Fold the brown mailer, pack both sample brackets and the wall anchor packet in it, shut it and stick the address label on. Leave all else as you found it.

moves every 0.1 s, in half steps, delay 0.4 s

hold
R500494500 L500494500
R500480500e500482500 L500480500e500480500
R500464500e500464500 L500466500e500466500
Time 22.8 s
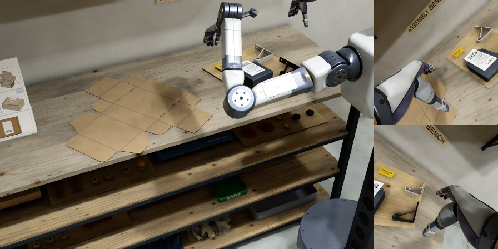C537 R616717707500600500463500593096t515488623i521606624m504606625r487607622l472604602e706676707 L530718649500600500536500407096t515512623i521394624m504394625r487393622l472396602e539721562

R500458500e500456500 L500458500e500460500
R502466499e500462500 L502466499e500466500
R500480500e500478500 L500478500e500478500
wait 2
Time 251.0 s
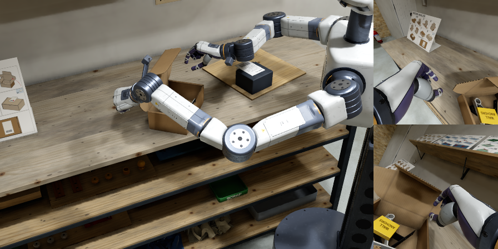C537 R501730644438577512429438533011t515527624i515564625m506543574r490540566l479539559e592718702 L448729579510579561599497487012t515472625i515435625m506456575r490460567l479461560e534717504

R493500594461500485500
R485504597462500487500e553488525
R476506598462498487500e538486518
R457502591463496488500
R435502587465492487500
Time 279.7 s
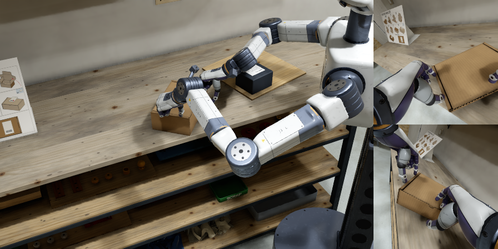C537 R512755624474596488407478531041t515508624i515584625m506544575r490540566l478539560e587722696 L481756599511594532594501465036t514488625i515417626m506457574r490459566l478461560e538731504

R464510601486500493500e539486529 L504526481505528518500
R463514599486500493500 L499532488507528517500
R469530583488500493500 L497536495509528518500
R481554547493500497500 L494538499509528518500
R489568512497500499500 L497536502508524516500
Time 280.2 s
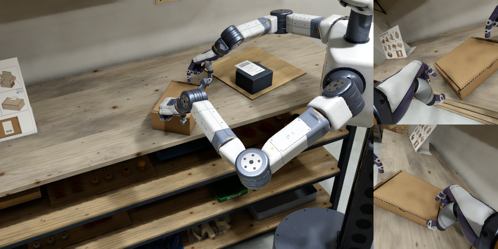C537 R507751648485596476406493532041t515508624i515585626m506544575r490540566l478539560e599718707 L484757590501595531581517444036t515488625i515417626m506457574r490459566l478461560e544731491

R494562492 L500532507506518513500
R496544486 L502524511504512509500
R497524492
R499506498
L501500502
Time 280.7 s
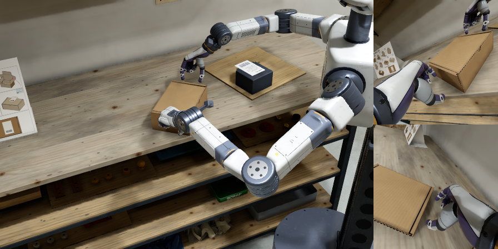C537 R500761664489594467405500532041t515508624i515585626m506544575r490540566l478539560e604720709 L483766589494592538562533429036t515488625i515417626m506457574r490459566l478461560e549735487

hold
hold
hold
hold
R502498499 L502498499
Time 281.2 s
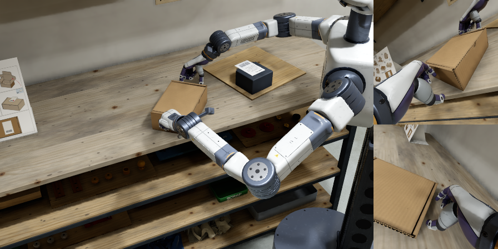C537 R500767662489594468405500532041t515508624i515585626m506544575r490540566l478539560e603723708 L483769591492591540556537426036t515488625i515417626m506457574r490459566l478461560e549737488

hold
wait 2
R498502497 L501500504
R496502491 L503500508
R496500486 L504500509
R495500489500498500500 L506500508
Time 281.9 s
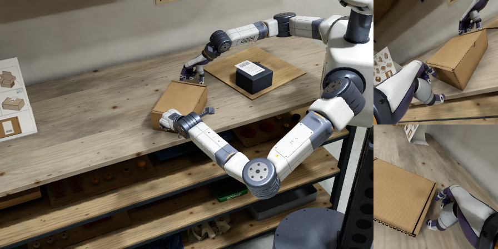C537 R500767662489594468405500532041t515508624i515585626m506544575r490540566l478539560e603723708 L483768591493591540556537426036t515488625i515417626m506457574r490459566l478461560e549737488

R494500499500492500500 L513500508
R495500511500488500500 L524500511500498500500
R496500519500484500500i500501500 L535500513
R497500524500482500500 L539500515500498500500
R497500524500480500500 L543500517500496500500
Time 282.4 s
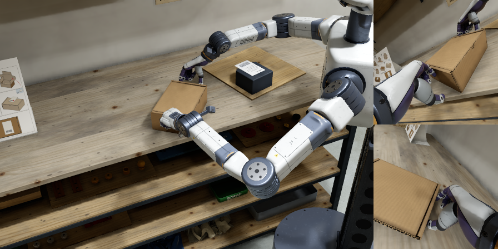C537 R499767660489594468405500531041t514508624i515584626m506544575r490540566l478539560e602723707 L484768592492591540557537426036t515488625i514418625m506457574r490459566l478461560e549737488

R494500523500478500500e501488504 L547502519500496500500i502499500
R494500523498476501500 L552502521500496500500i502498500
R496500522498476501500 L555500521
R496500519500474500500 L556500523500496500500
R495500518500472500500 L560500525
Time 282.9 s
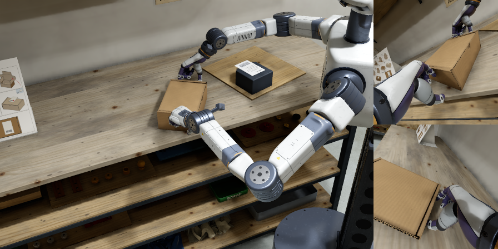C537 R498767665495594466401500516041t515508624i515585626m506544575r490540566l478539560e602722708 L493768595491591540559537428036t515488625i514419625m506457574r490459566l478461560e551739487

R496500515500472500500 L562500524502496499500i501497500
R496500512500472500500i502499500 L563498526500496500500
R498500508500472500500 L563500526500496500500e513524513
R501500504500472500500 L562500524500496500500i501496500e512524514
R501500502500472500500i502498500 L560500522i500495500e514528517
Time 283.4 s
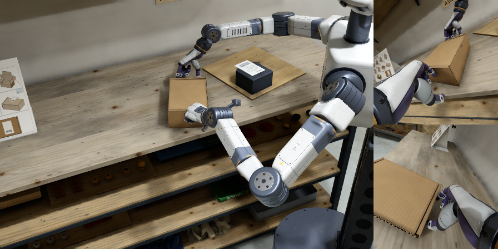C537 R497767670503594465400500493042t515508624i514586625m506544575r490540566l478539560e601721707 L507768600489591539562537431035t515488625i515419625m506457574r490459566l478461560e555745487

R501500497500472500500 L560500522500498500500i500494500e516532521
R502500496500474500500i502497500 L555500521500496500500
R503500493500476500500 L553500522500496500500
R504500492500476500500 L549500520i501494501
R506500491500478500500i502497501 L544500519500498500500i500493501
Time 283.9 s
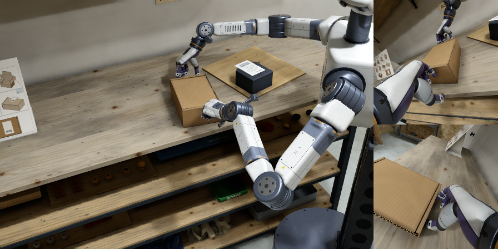C537 R497767672511594467405500469042t515508624i514586625m506544575r490540566l478539560e596722704 L523768605488591539565537433035t515488625i515420625m506457574r490459566l478461560e559752490

R506500491500482500500i503497501 L537500516500498500500i500493500
R504500492502484499500 L532500515500498500500
R503502493i503496500 L518500509
Li500492500
hold
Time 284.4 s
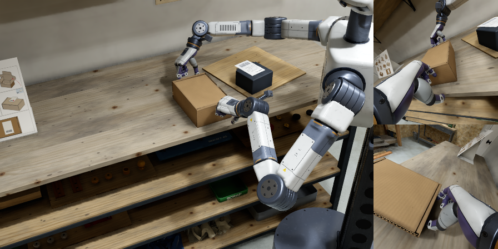C537 R498767671516594470413499451042t515508624i514586625m506544575r490540566l478539560e591722700 L535768610487591539567537436035t515488625i515419626m506457574r490459566l478461560e564759495

hold
R497496507500502500500 L494496487
R489490517500508500500 L488488472499502498500i499492499
R487476521500508500500 L489474466494502494500
R488464518502506499500i499501500 L492458469488504489500i500501500
R491454516i498502500 L497442481483504485500i500505500e439448509
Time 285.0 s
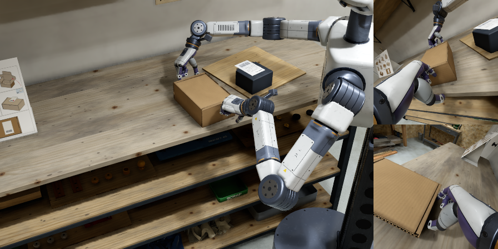C537 R498767671518594471415500447041t515508624i515585625m506544575r490540566l478539560e589722698 L538768611486591539567537436036t515488625i515419626m506457574r490459566l478461560e565762498

R494454513500502500500 L499438488482504483500i501506500e435448524
R496470508i499502500 L501456494487504487500i500504500e457468522
R499490503 Le483488511
hold
hold
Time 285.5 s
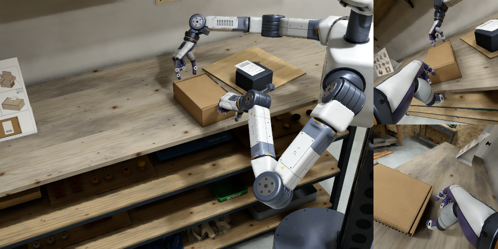C537 R495760675517594470413500451040t515508624i516583625m506544575r490540566l478539560e588718698 L537760604493594532568528432038t515488625i515413625m506457574r490459566l478461560e558753494

hold
R501496502 L500496500
R501484502e498478501 L500484500e500484500
R500468500e498460501 L500468500e502466499
R499452498500500500500e497450499 L500454500e500454500
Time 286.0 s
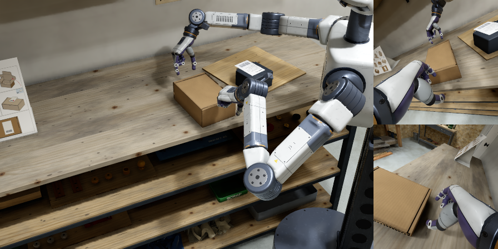C537 R495756676516594470412500452041t515508624i515585625m506544575r490540566l478539560e587717698 L537755603499596527568520429036t515488625i515417625m506457574r490459566l478461560e552749497

R502444499e497452499 L502446499e495452503
R500446500e500454500 L500446500e495454503
R500456500e500456500 L500454500e498456501
R500458500e500456500 L498456501e500456500
R500458500e500456500 L500458500e500456500
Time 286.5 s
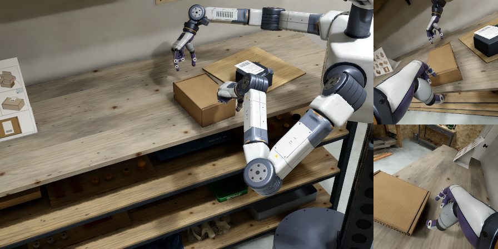C537 R495750676516594470412500452041t515508624i515585625m506544575r490540566l478539560e587710698 L537749603499596527568520429036t515488625i515417625m506457574r490459566l478461560e552743497

R500464500e500460500 L500464500e503460498
R500476500e499468498 L500476500e507466496
L500490500
hold
hold
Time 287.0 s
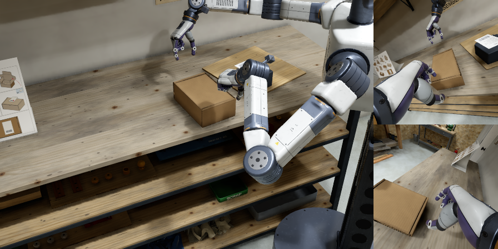C537 R495737676516594470412500452041t515508624i515585625m506544575r490540566l478539560e587698698 L537736603499596527568520429036t515488625i515417625m506457574r490459566l478461560e552732498

hold
hold
hold
B495496500
B484487499
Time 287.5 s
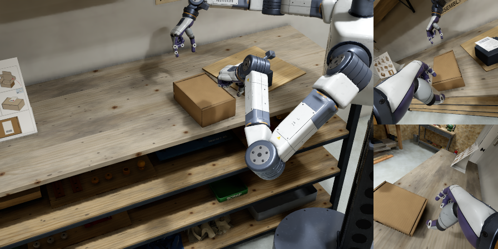C537 R495734676516594470412500452041t515508624i515585625m506544575r490540566l478539560e587694698 L537733603499596527568520429036t515488625i515417625m506457574r490459566l478461560e552727497

B472477498
B462469497
B458464496
B459465496
B463470497
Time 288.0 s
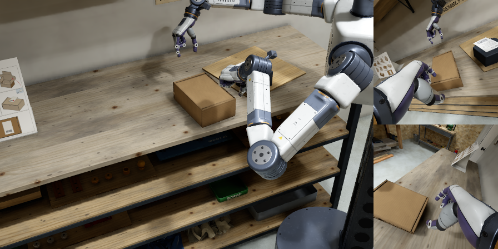C537 R498735677517594470412501452041t515508624i515585625m506544575r490540566l478539560e591694699 L541734604500596527568520429036t515488625i515417625m506457574r490459566l478461560e555727498

B474478498
B487488499
hold
hold
hold
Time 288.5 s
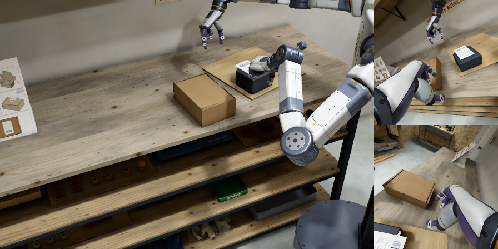C537 R527734691516594470412499453041t515508624i515585625m506544575r490540566l478539560e617694711 L568733617499596527567520428036t515488625i515417625m506457574r490459566l478461560e579727510

hold
hold
hold
hold
hold
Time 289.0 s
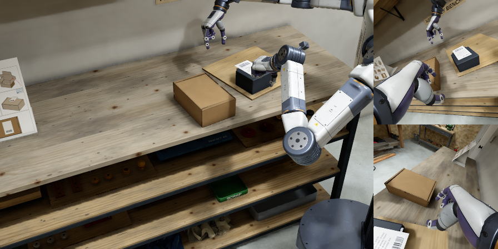C537 R527734691516594470412500453041t515508624i515585625m506544575r490540566l478539560e621694713 L569733618500596527567520428036t515488625i515417625m506457574r490459566l478461560e583727512

hold
hold
R534500518501490512500t500507500i500493500 L479502494498500501500t500494500i500507500
R565500536500478522500t500512500i500488500 L456504488497500499500t500490500i500512500
R583502548501474526500i500488500 L447506485496498501500t500490500i500512500
